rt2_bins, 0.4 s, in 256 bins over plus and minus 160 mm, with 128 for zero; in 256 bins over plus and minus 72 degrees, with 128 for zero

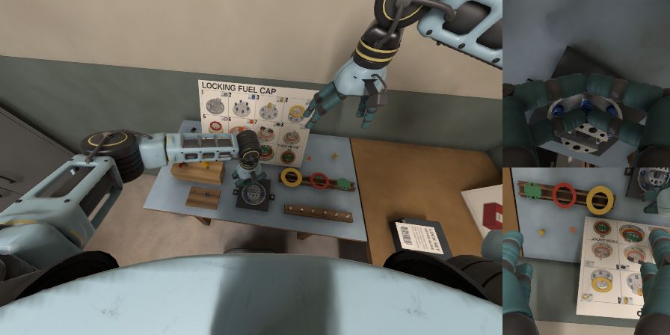R 428 -205 337, 0 0 -100, 0 100 0, 112, tips 19 -66 131, 19 66 131, -19 66 131, -19 -66 131. L 411 7 28, 0 0 -100, 37 -93 0, 0, tips 19 6 109, 19 -7 108, -19 -8 109, -19 9 109. Base. Head 0 60. Camera 121 -1 635, 50 0 -87, 0 -100 0

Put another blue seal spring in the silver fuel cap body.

0 128 128 128 128 128 128 0 128 128 128 128 128 128 128 128 128 128 128 128 128 129 124 128 128 128 255 128 128 128 128 128 128 128 128 128 128 128 128 128 128 128 128 128
